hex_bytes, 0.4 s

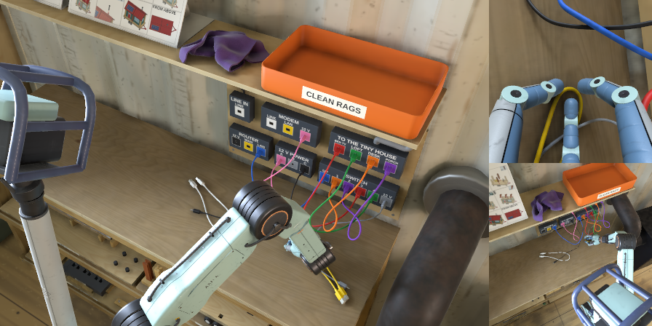R 170 1279 973, -10 64 76, 86 -32 39, 20, tips 0 -18 147, 16 9 146, -15 9 146. Base. Camera 1298, 0 70 72, 100 0 0

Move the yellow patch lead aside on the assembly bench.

7F07FF808800800800E998008357FE7D17F08008307E0809800800800
